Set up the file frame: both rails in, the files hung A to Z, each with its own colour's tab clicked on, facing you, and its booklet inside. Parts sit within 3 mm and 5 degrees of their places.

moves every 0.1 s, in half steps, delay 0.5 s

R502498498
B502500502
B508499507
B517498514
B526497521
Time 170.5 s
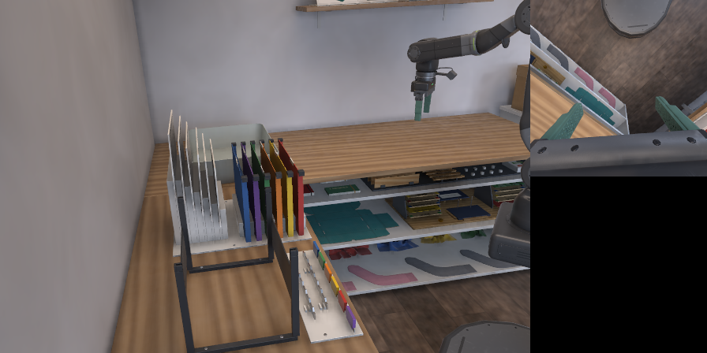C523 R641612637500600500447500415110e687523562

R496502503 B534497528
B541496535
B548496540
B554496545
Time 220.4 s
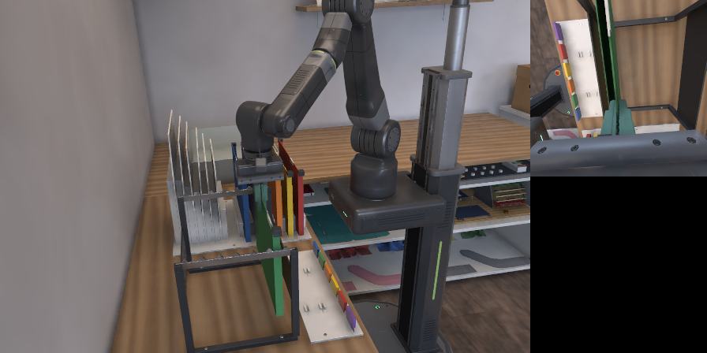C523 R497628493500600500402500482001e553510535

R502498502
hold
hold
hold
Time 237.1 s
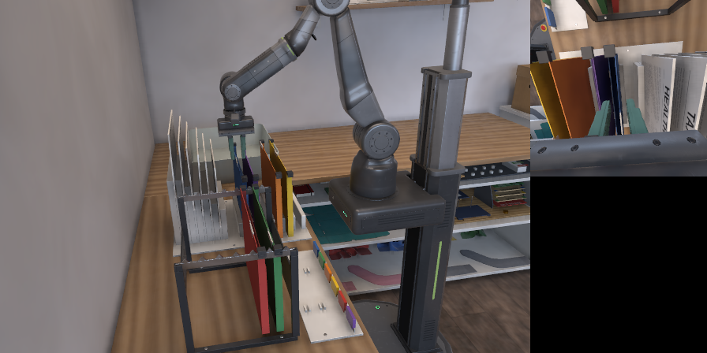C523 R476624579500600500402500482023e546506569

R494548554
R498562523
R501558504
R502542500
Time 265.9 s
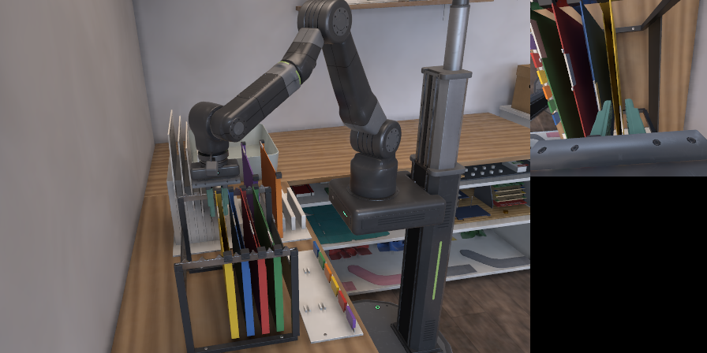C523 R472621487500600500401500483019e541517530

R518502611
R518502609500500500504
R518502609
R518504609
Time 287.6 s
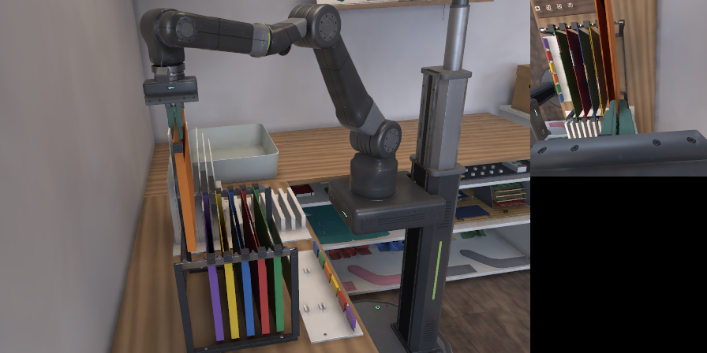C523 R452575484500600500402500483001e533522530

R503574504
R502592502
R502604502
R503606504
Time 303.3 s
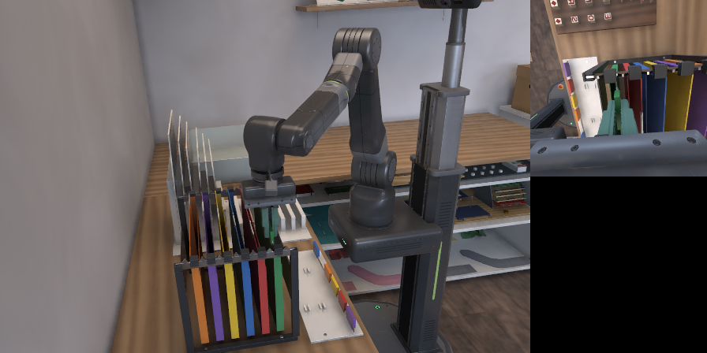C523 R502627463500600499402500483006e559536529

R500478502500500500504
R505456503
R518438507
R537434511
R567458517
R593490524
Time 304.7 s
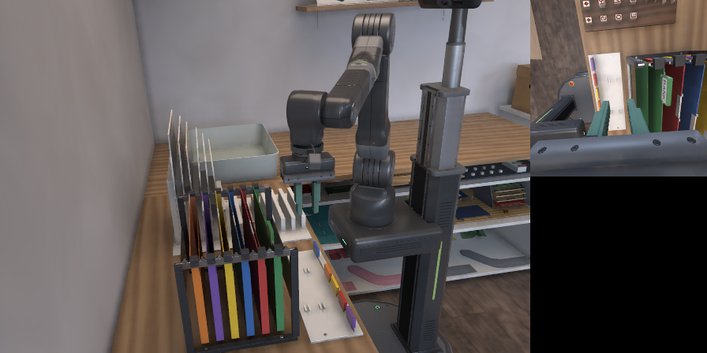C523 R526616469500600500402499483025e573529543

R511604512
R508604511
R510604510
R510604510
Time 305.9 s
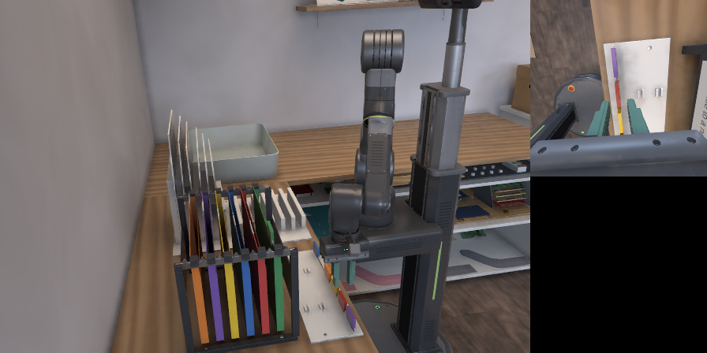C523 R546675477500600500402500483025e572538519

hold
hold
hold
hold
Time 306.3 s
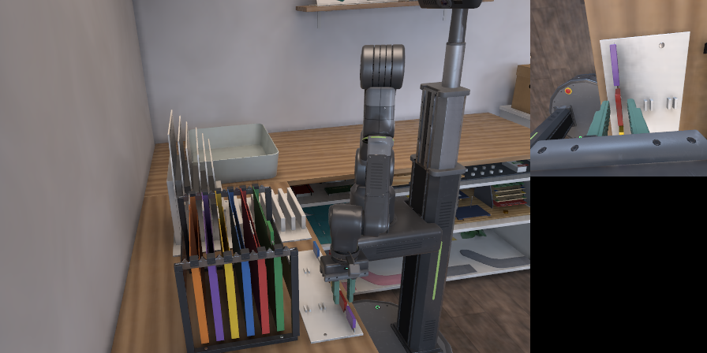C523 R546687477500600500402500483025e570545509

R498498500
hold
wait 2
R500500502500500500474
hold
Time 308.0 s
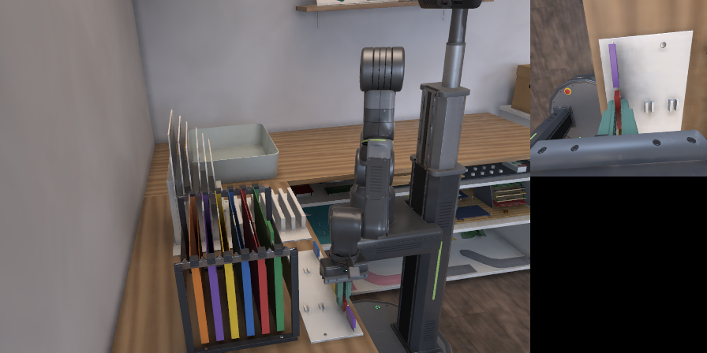C523 R546688477500600500402500483006e570545509

R490386502
R490386502
R490386502
R488386502
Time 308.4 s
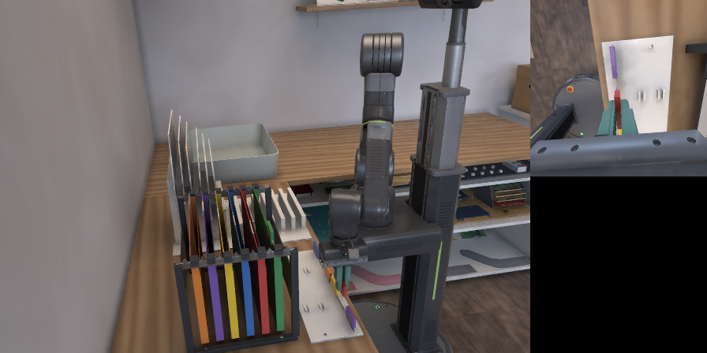C523 R545671477500600500402500483006e573535526

R482388504
R467394500
R445406499
R422428495
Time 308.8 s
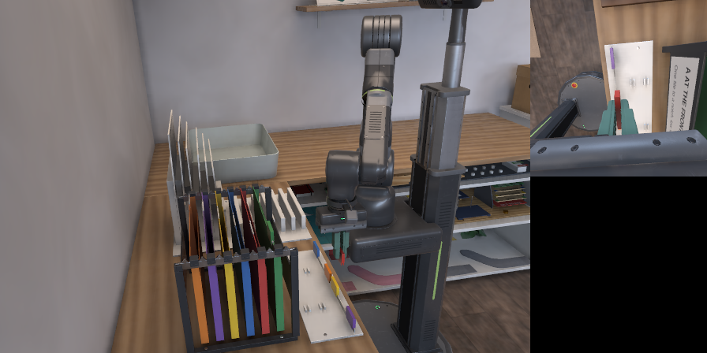C523 R543646478500600500402500483006e577528543

R403454493
R392476489
R386490490
R386498490
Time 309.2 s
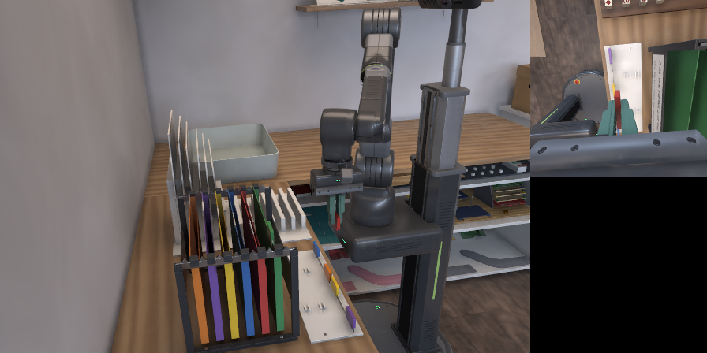C523 R539626478500600500402500483006e578526551

R386500492
R401508493
R428520496
R459532498
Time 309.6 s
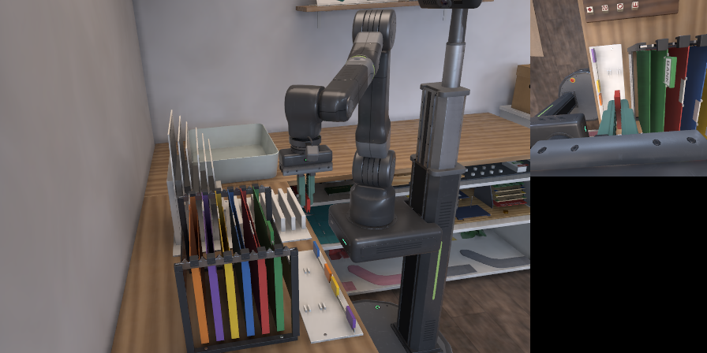C523 R520614476500600500402500483006e572528547

R484540499
R498534502
hold
R503502504
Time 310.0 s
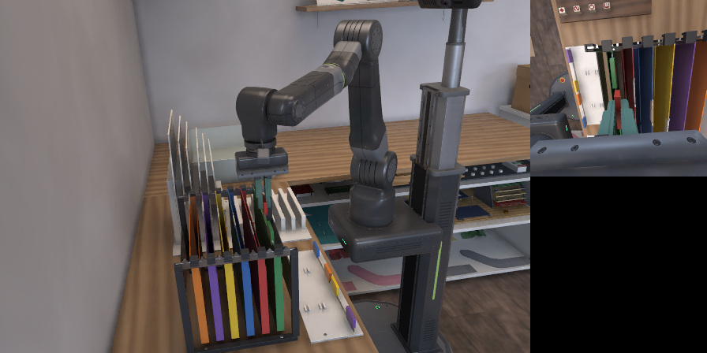C523 R495615473501600500402501483006e558534535

hold
hold
hold
hold
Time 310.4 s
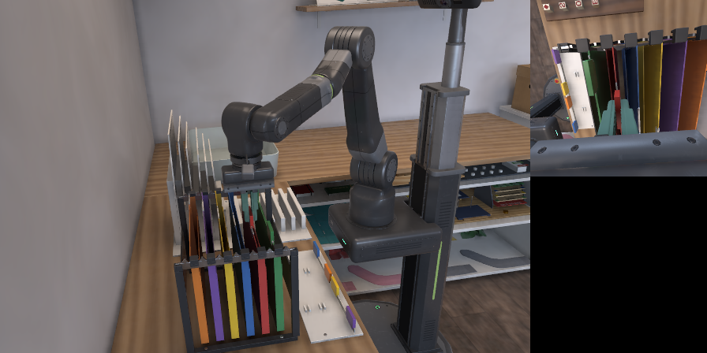C523 R491622473500600500402500483006e556536533

hold
R503498504
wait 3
R502504500
R502510500
R502514500
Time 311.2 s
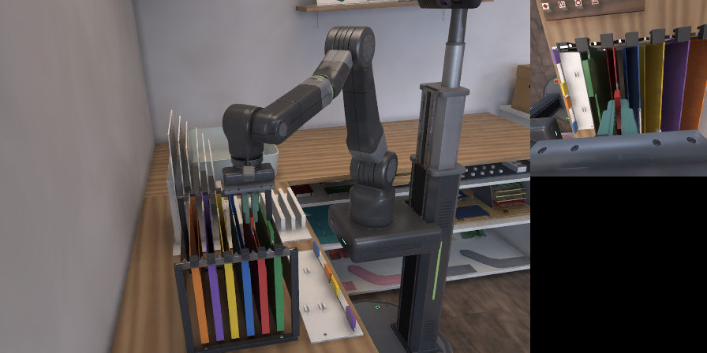C523 R491623473500600500402500483006e556535533

R500512502
R501514504
R501516504
R501524504
R501532504
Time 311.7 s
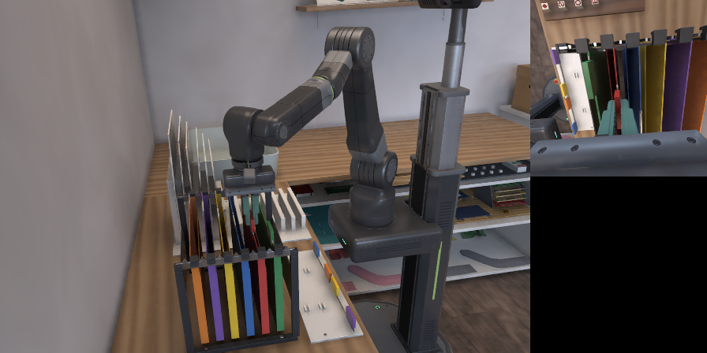C523 R491625472500600500402500483006e555536532

hold
hold
R502516502
R502506502
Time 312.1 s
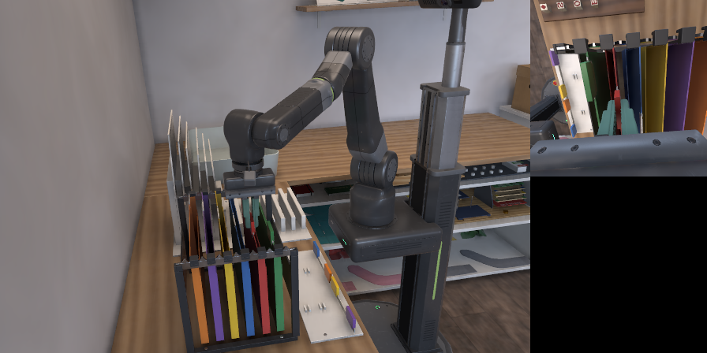C523 R491626472500600498402499483007e555536532

R502496502
R502486502
R502486502
hold
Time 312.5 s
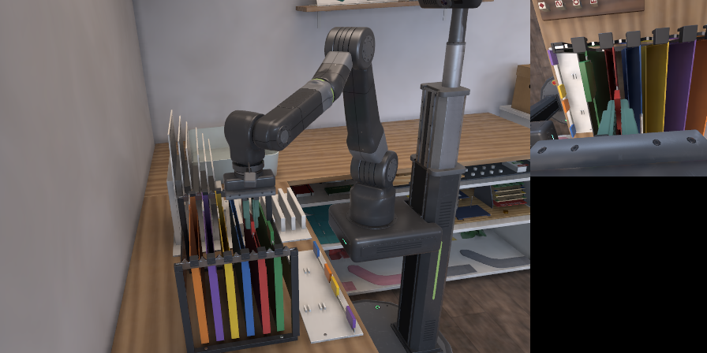C523 R491626473499600499402499483007e555536532

R501496504
hold
hold
hold
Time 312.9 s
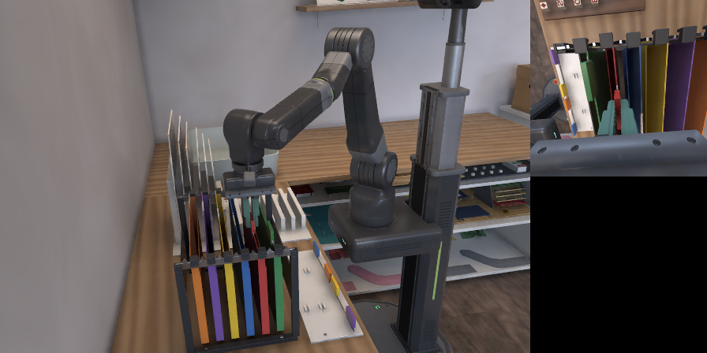C523 R491625472500600500402500483006e555536532

R500490502
R500482502
hold
hold
hold
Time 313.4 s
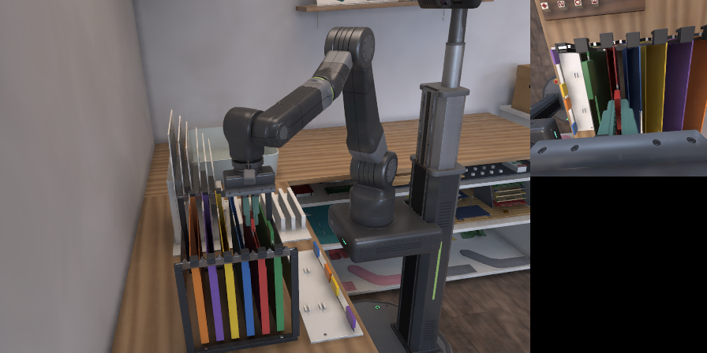C523 R491625473500600500402500483006e555536532

R502500502502500500500
R502502502504500501500
R500504502507500503500
R501506504509500502500
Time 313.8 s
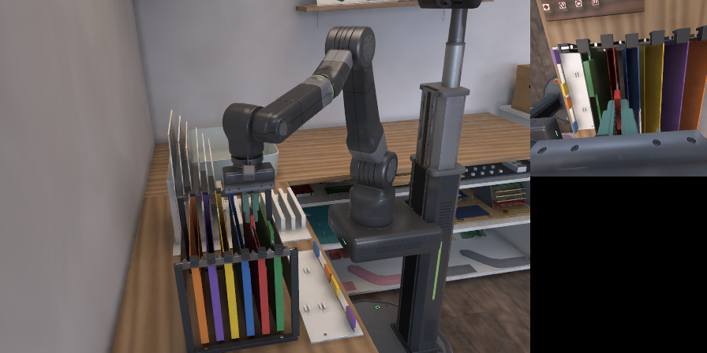C523 R491622472500600500402500483006e556535533

R501506504508502500500
R501504504506500501500
R501504504
R503506504
R502506502
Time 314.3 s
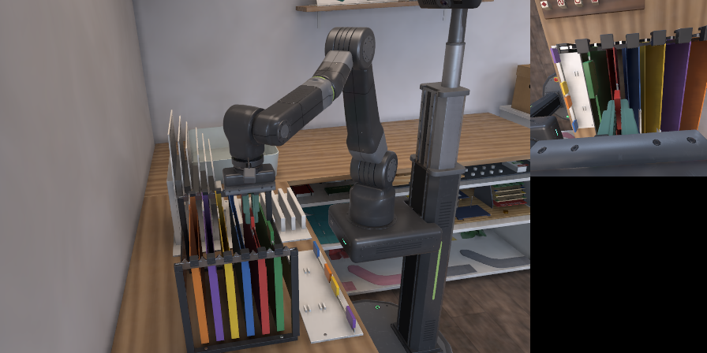C523 R491623472499600503402500483006e556536532

hold
hold
hold
R500502502
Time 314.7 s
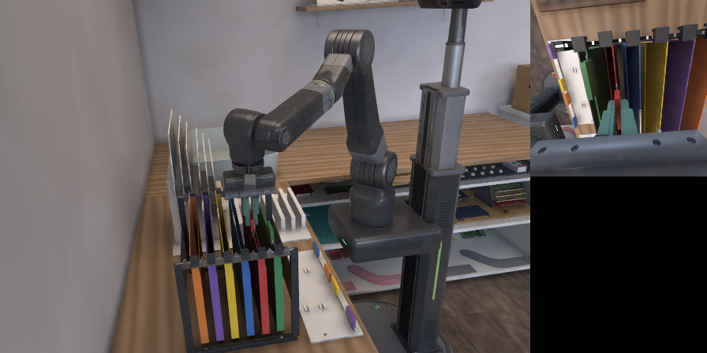C523 R491624473499600507402500483006e555537530

R500508502
R501514504
R503516504
R503520504
R502526502
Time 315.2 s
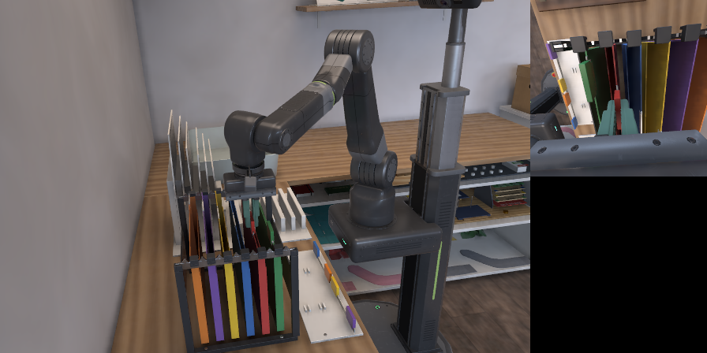C523 R491625472499600507402500483006e555537530

R502528502
R502526502
R502516502
R503506504
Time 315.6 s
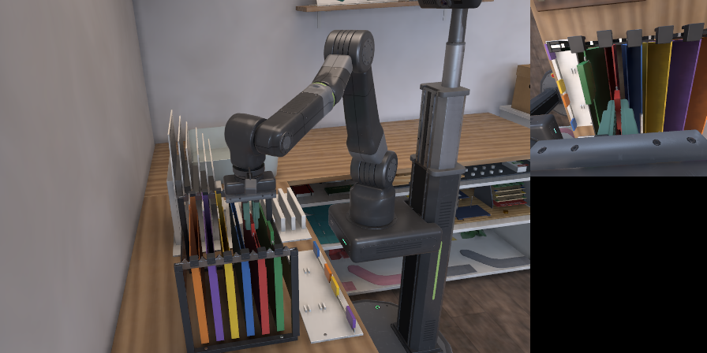C523 R491627473498600507402499483006e555537529

R503494504
R503486504
R500484502
hold
hold
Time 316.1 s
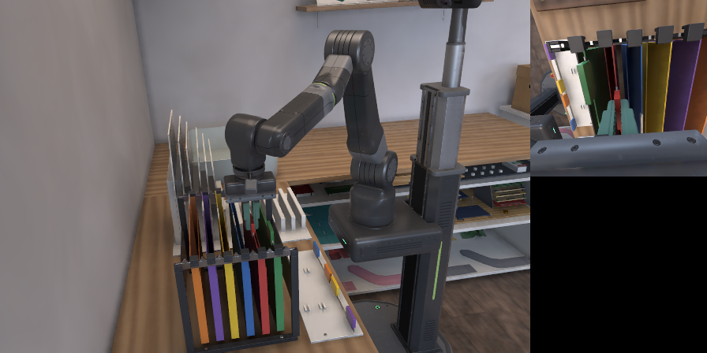C523 R491627472498600507402499483007e555537529

hold
R501502504
R501506506
R499508506
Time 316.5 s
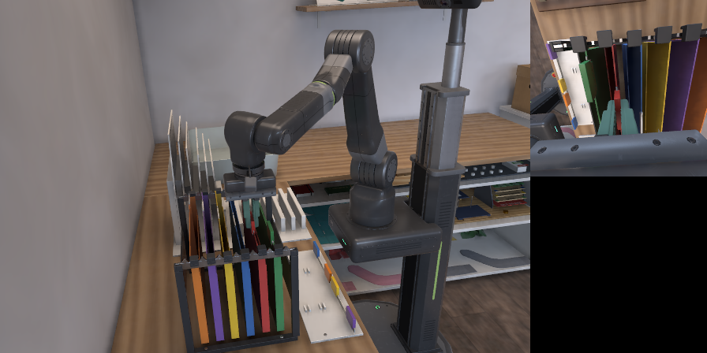C523 R491625473499600507402500483007e555537530

R499506506
hold
R501500504500502500515
hold
hold
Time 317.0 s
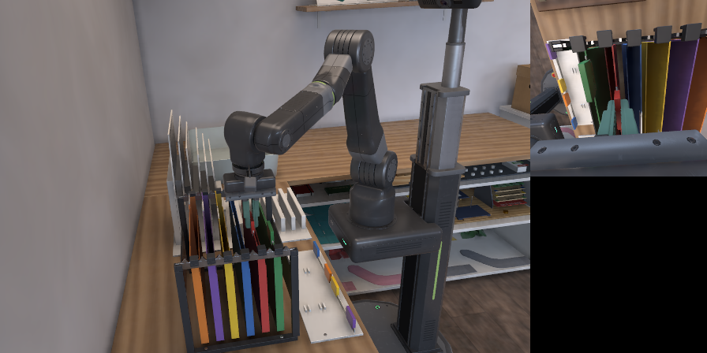C523 R491626473499600507402500483006e555537530

hold
hold
R502498502
hold
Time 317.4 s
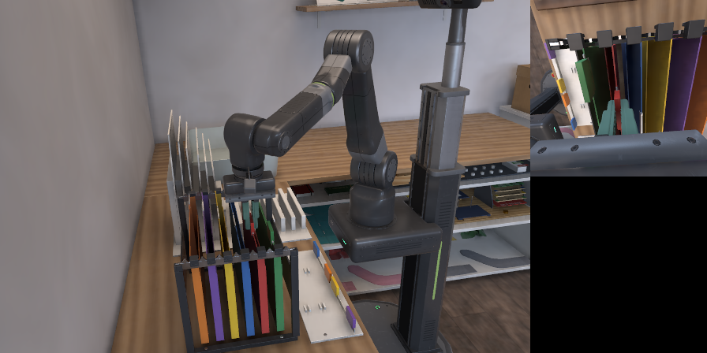C523 R491627473499600507401500483006e554537530

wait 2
R500478502500500500504
R503456504
R517436513
R533430524
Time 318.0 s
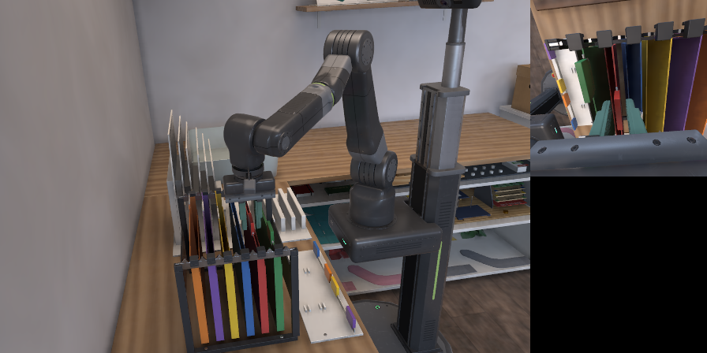C523 R491627473499600507401500483021e554537529

R557454542
R578488556
R588504562
R590506564
R588508564
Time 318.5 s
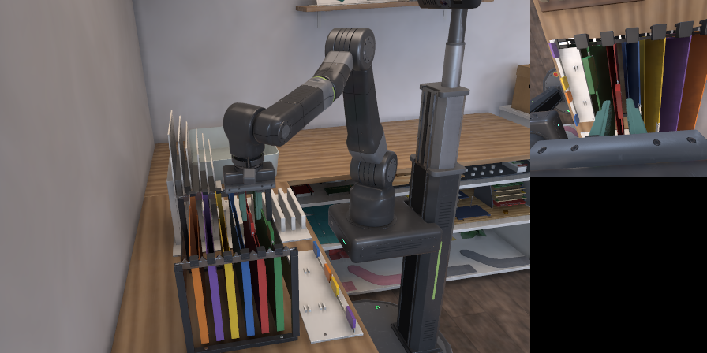C523 R492620474499600508401500483024e556536532

R587510566
R581522568
R573536569
R558552568498500498500
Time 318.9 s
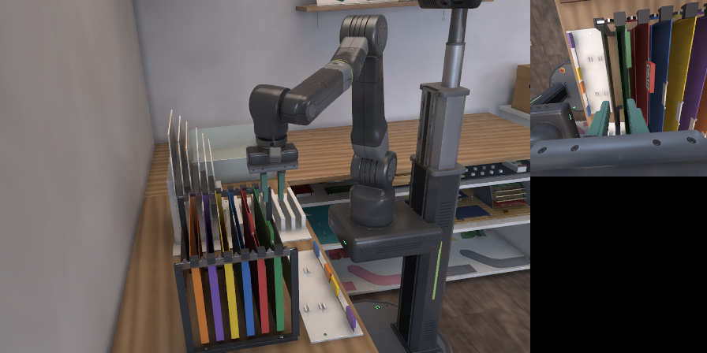C523 R507614484498600507401500483025e568529545

R544566567
R527578562498500498500
R516586558498500498500
R507590554496500499500
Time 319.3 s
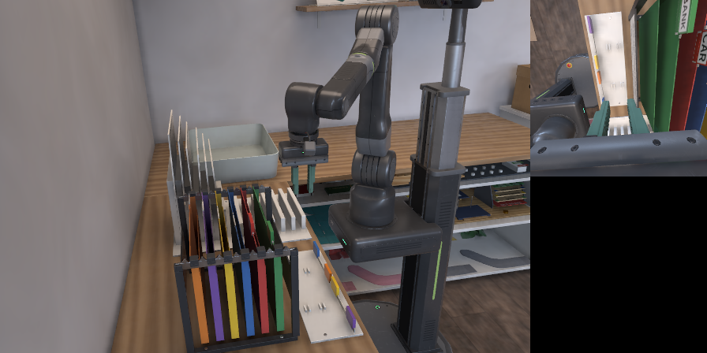C523 R525617498498600507401499483025e579525561

R502592553
R500592553498500500500
R500592553496500501500
R503592555
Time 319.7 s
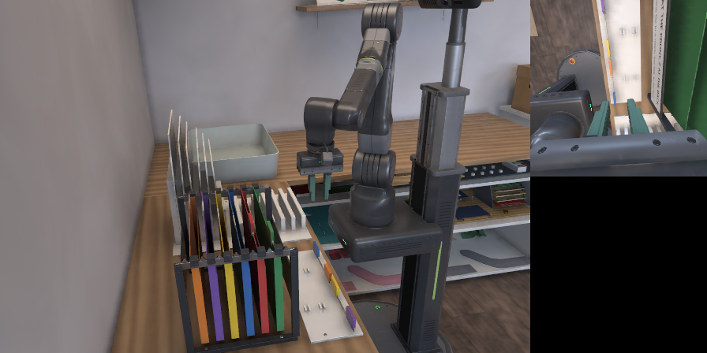C523 R534631512499600506401500483025e584524571

R502592553496500499500
R502590549
R499586545498500500500
R500576531
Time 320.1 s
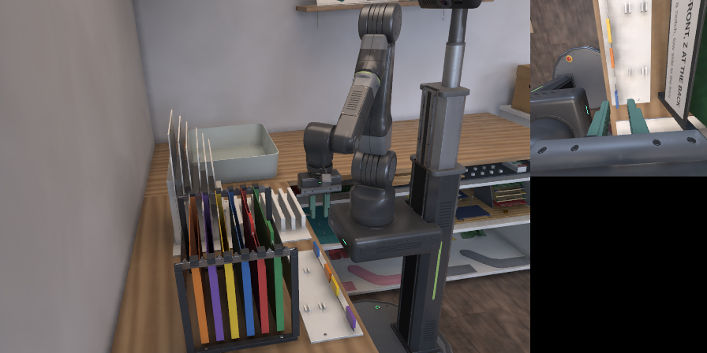C523 R535651523499600504401500483025e581525565

R501566516498500500500
R501554506
R500542502
R500522500
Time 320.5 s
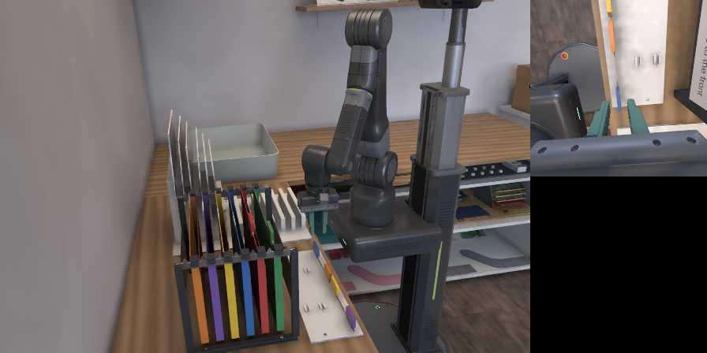C523 R536671534500600501401500483025e569527551

hold
hold
hold
hold
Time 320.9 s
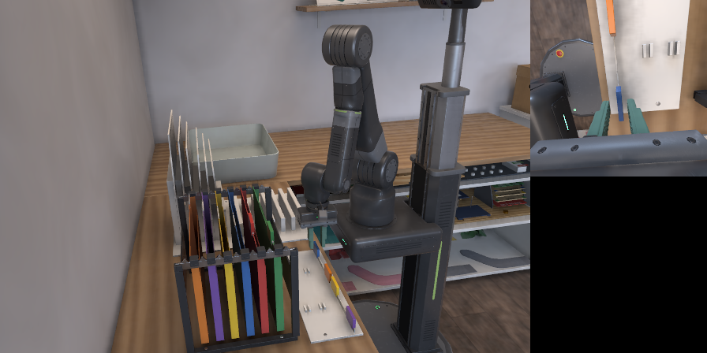C523 R536685539500600500401500483025e553536534

R498500500
hold
hold
R500500500
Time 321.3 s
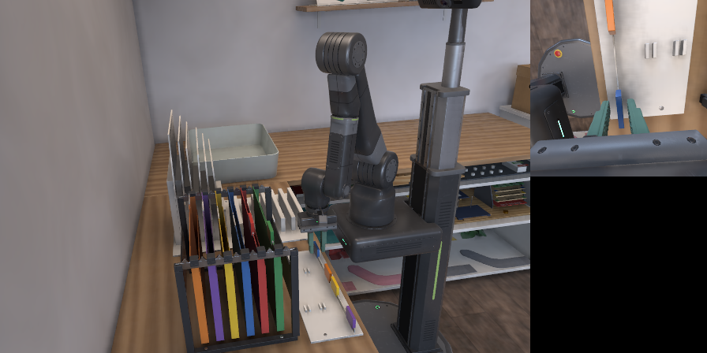C523 R536688538500600500401500483025e550538530

hold
hold
R500500502500500500474
hold
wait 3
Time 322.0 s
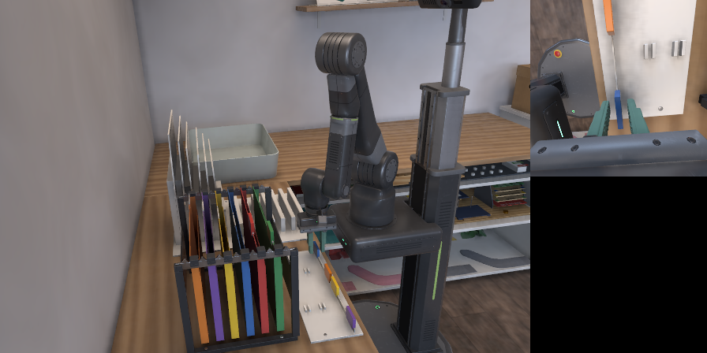C523 R535688538500600500401500483025e550539530

hold
R502490500
R502476500
R499454496
R498434490
R497416484
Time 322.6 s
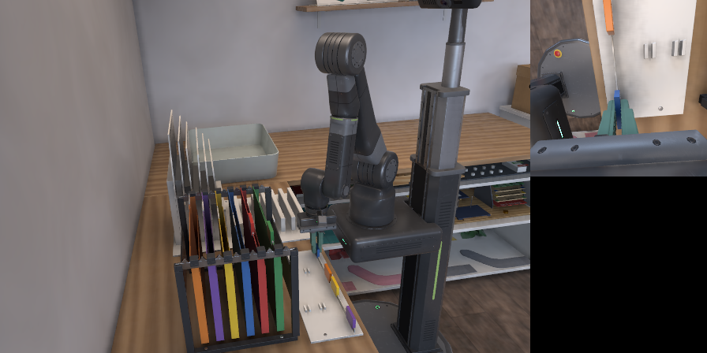C523 R535688538500600500401500483007e549539530

R498402478
R497394476
R495392476
R495394476
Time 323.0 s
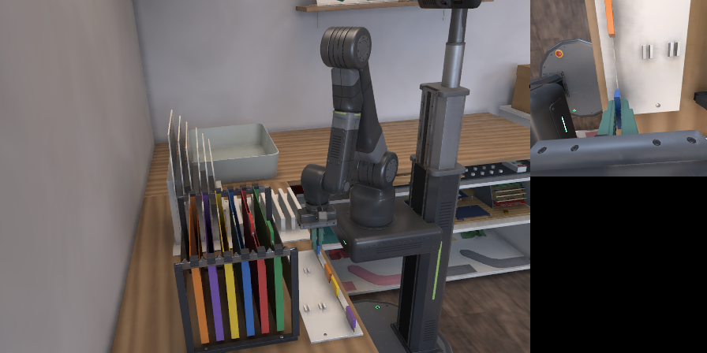C523 R535682537500600500401500483007e559532541

R495394475
R495394473
R493394473
R486398468
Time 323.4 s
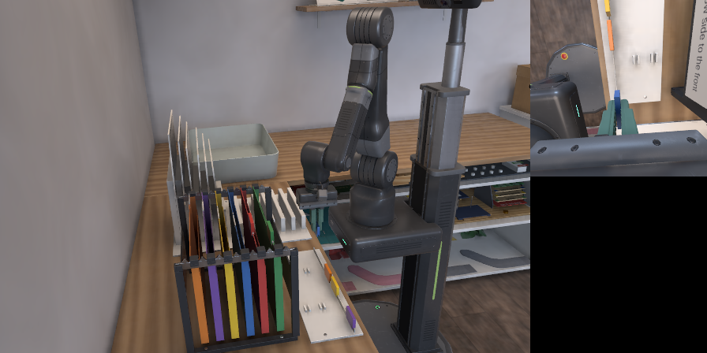C523 R535663533500600500401500483007e575525559

R474402460
R455418450
R437438441
R422460434
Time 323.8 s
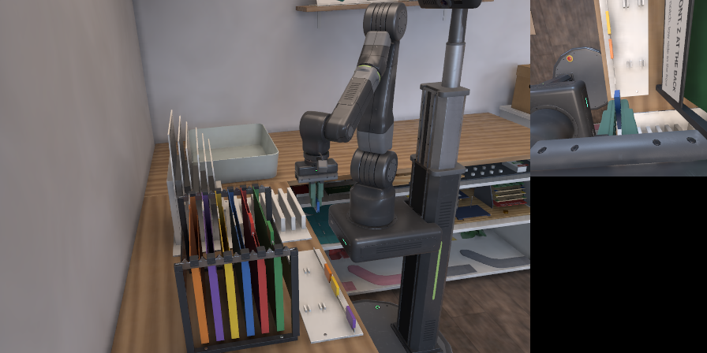C523 R534641528500600500401500483007e588525577

R413480434
R411494434
R409500434
R410500436
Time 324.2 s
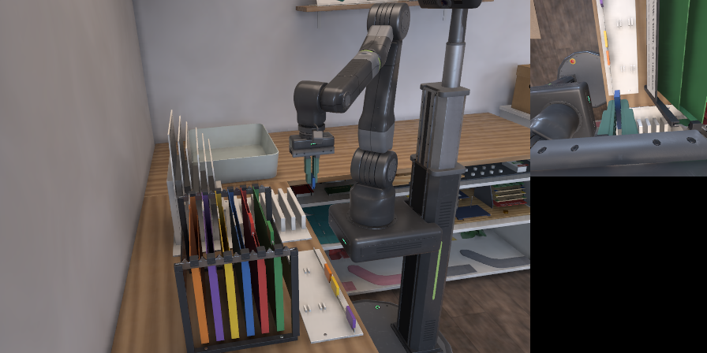C523 R529620520500600500401500483006e590525580

R412500436
R412500436
R412500438
R424508448
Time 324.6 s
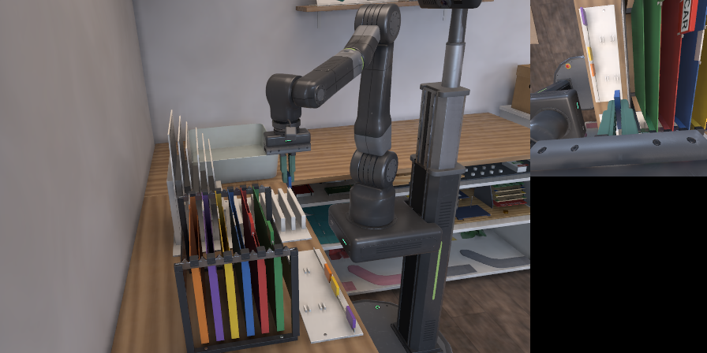C523 R509614504500600500401500483006e574526559

R448522463
R471532479
R491538494
R500530502
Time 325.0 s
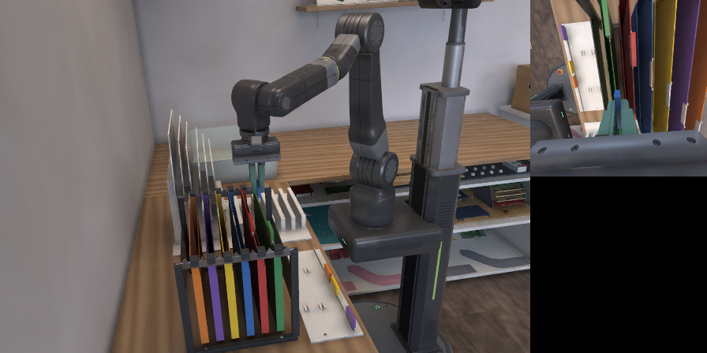C523 R490614490500600500401500483006e559531543

R503514504
hold
hold
hold
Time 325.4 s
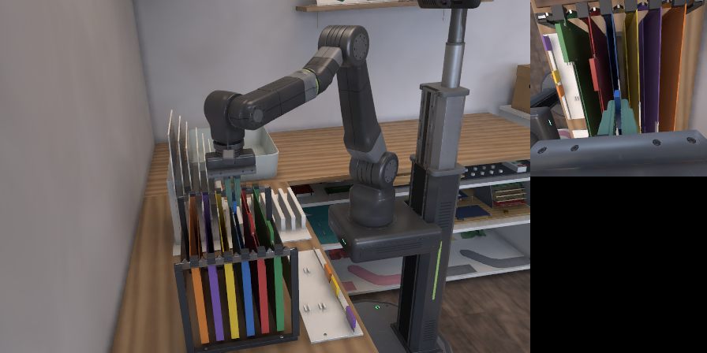C523 R480619483500600500401500483006e552535537

hold
hold
R503498504
hold
R503498504
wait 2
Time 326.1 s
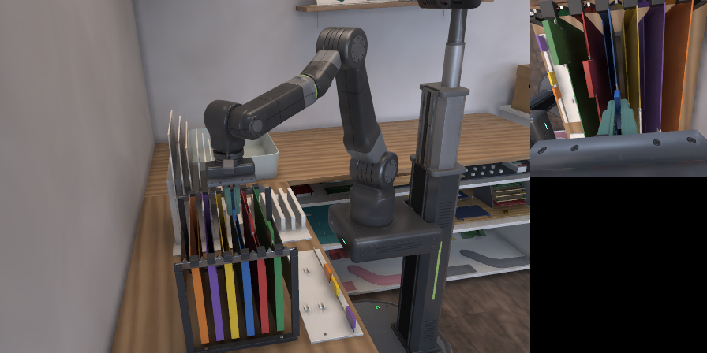C523 R480623483500600500401500483006e551536536

R501504504500498500500
R501512504
R501514504
R500512502
R500514502
R502516502
R503518504
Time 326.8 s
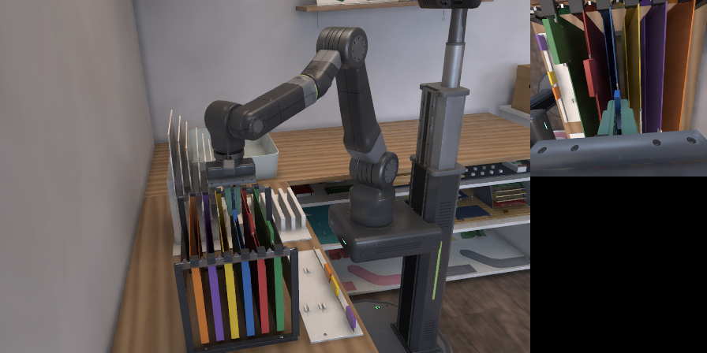C523 R480624483500600500402500482006e551536536

R503526504
hold
hold
R503516504
